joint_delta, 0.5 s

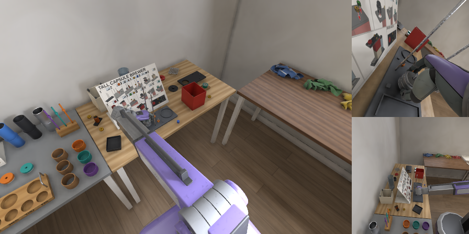R joints -4 73 214 -49 -85 108, 719 -103 44, -1 -22 -98, -6 -97 22, 46, tips 15 14 122, 24 74 123, 6 75 123, -8 29 64, -17 31 56. Torso joints 717. Base. Camera 22 128 894, 55 -36 -75, -55 -84 0

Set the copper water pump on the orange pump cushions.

R500523492501485483517t500494500i500511500m500510500r500501506l500501510 B500500500
